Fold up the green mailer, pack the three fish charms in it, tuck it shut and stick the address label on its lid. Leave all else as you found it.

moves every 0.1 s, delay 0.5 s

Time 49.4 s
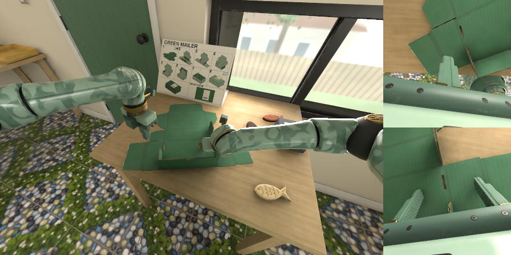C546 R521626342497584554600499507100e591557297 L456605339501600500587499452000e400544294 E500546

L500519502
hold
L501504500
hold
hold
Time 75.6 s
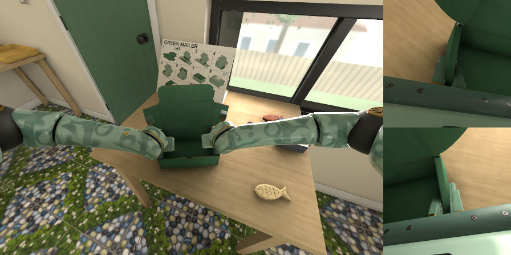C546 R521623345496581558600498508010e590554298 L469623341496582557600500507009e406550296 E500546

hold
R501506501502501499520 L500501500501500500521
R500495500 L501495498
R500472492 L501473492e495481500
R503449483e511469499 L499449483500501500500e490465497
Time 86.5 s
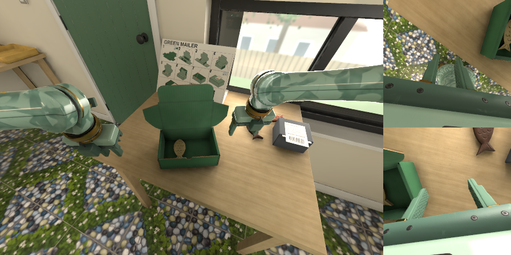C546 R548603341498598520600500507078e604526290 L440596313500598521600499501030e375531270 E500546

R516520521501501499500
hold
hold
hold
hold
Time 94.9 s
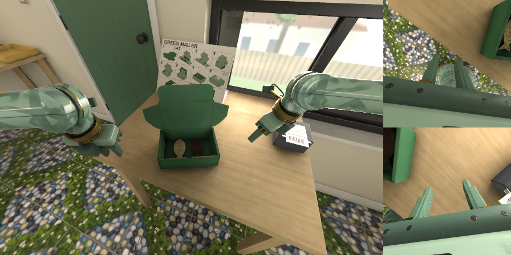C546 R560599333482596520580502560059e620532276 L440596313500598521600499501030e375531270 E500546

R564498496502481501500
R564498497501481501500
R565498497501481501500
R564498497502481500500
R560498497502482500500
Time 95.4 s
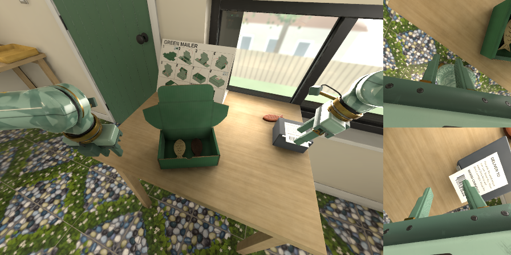C546 R595598332473595515555502584059e632537257 L440596313500598521600499501030e375531270 E500546

R538498498501488500500
R512499499
hold
hold
hold
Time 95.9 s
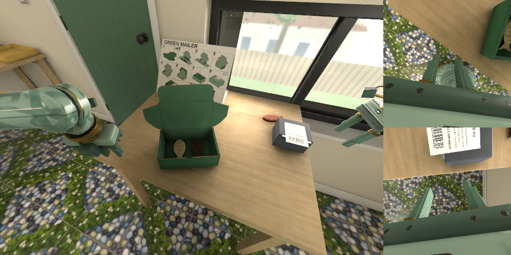C546 R629597331466594507523500597059e633539255 L440596313500598521600499501030e375531270 E500546

hold
R500500501
hold
hold
hold
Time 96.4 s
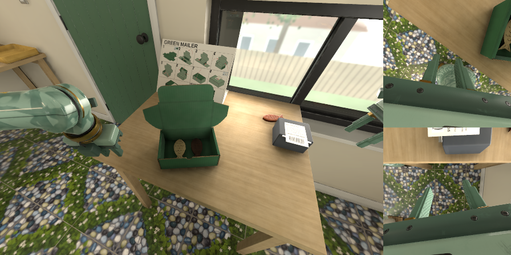C546 R636597330466594505516500599059e632540258 L440596313500598521600499501030e375531270 E500546

B502502503
B506508511
B511514520
B513517524
B512514521
B507508512
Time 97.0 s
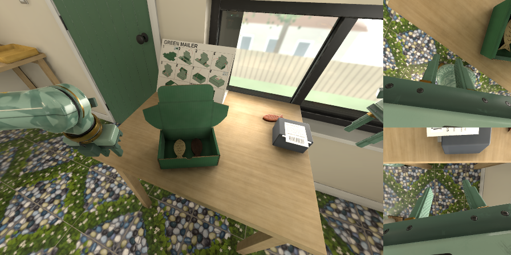C546 R636597331466594505516500599059e631540259 L440596313500598521600499501030e375531270 E500546

B503502504
B505499504
B510498508
B515497512
B519497515
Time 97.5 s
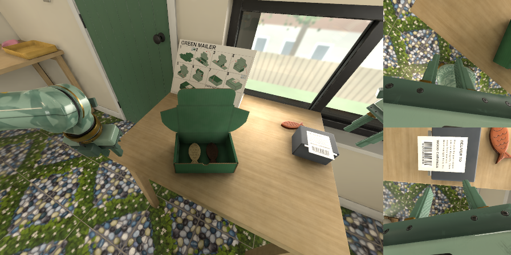C546 R636597331466594505516500599059e633540257 L440596313501598521600499501030e377531270 E500546

B521497517
B523497519
B524496520
B524496519
B522497518
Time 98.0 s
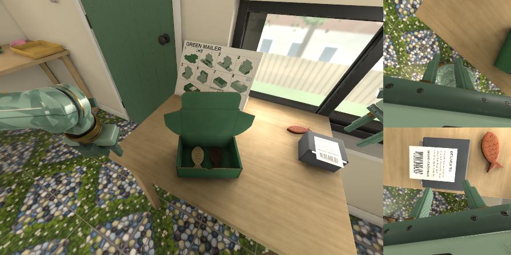C546 R636597331466594505516500599059e632540257 L440596313500598521600499501030e376531270 E500546

B520498516
B517498514
B513498511
B509498507
hold
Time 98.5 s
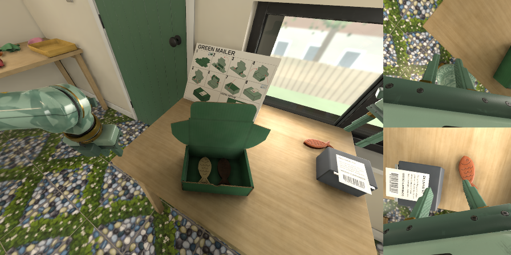C546 R636597331466594505516500599059e632540257 L440596313500598521600499501030e375531269 E500546

hold
hold
hold
hold
R500515500500501500516
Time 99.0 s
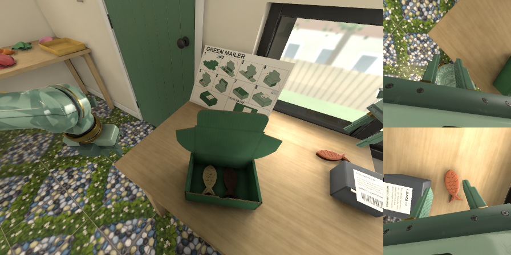C546 R636597331466594505516500599059e631540258 L440596313500598521600499501030e375531270 E500546

R501530500500502500500
R502538500500503500500
R502535501500503499500
R500521500
hold
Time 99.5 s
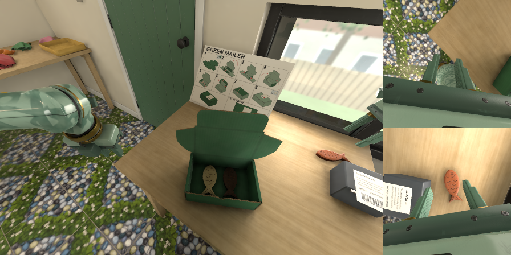C546 R636598331466594506516500599059e631540259 L440596313500598521600499501030e375531270 E500546

hold
hold
R500500500
hold
R501509501
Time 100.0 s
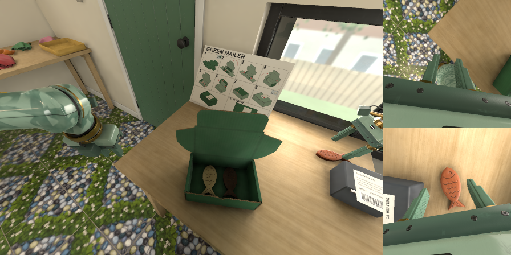C546 R636613331467594506520500598075e630545261 L440596313500598521600499501030e375531270 E500546

R502525503500500501500
R502533504
R501529503501500500500
R500518500
R500507499
hold
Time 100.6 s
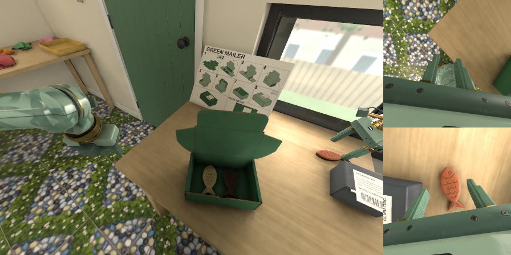C546 R637616332467594507520500598075e630546261 L440596313500598521600499501030e375531270 E500546

hold
R500500500500500500460
R500500500500500500460
R500499499500500500460
R500499499500500500490
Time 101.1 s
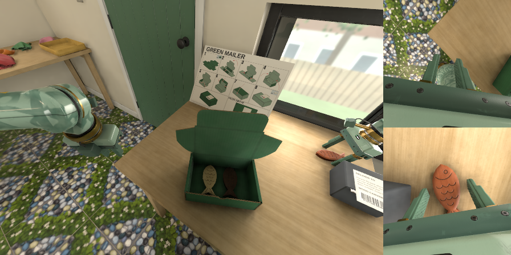C546 R637627332466594507520500598075e627552266 L440596313500598521600499501030e375531270 E500546

R500499500500500500490
R500499500500500500490
hold
hold
hold
hold
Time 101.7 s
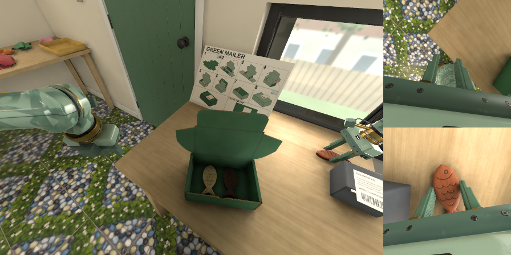C546 R637627332466594507520500598047e627552266 L440596313500598521600499501030e375531270 E500546

hold
hold
R500499499
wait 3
R499481499
R499463499e508480491
R500455499
R500456499
R500457499
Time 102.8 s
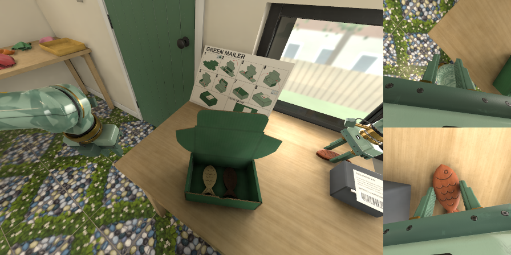C546 R637627332466594507520500598047e627552266 L440596313500598521600499501030e375531270 E500546

R499460500
R499475499
R499490500
R500499500
hold
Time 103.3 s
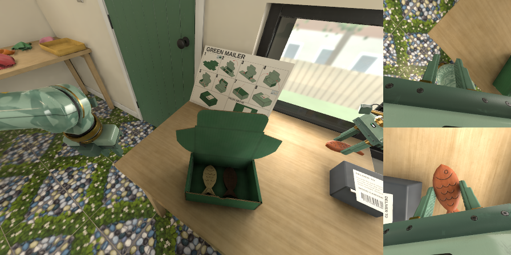C546 R637610332466594507520499598047e630544261 L440596313500598521600499501030e375531270 E500546

hold
hold
B496500496
B484500486
B467501472
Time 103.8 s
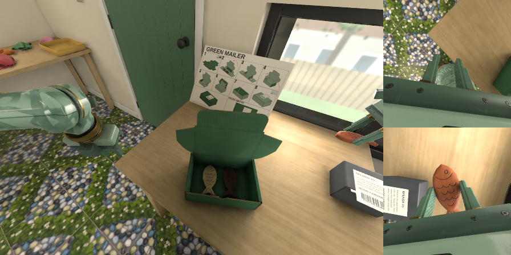C546 R637599332466594507520500598047e631541260 L440596313500598521600499501030e375531270 E500546

B454502460
B449503454
B452502457
B462501466
B477501480
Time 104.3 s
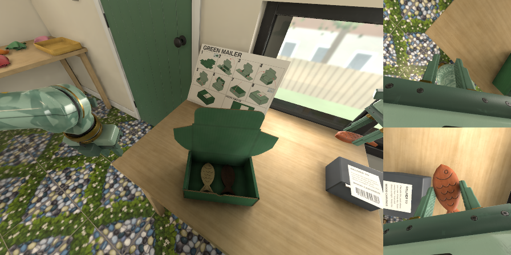C546 R637599332466594506520501598047e630540262 L440596313500598520600499501030e375531269 E500546

hold
hold
hold
hold
hold
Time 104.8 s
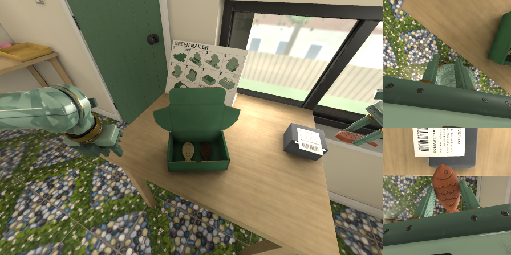C546 R637599333466594508520499598047e630541263 L440596314500598521600500501030e375532271 E500546

hold
hold
hold
hold
R473498500500509500500 L524505506508499500510
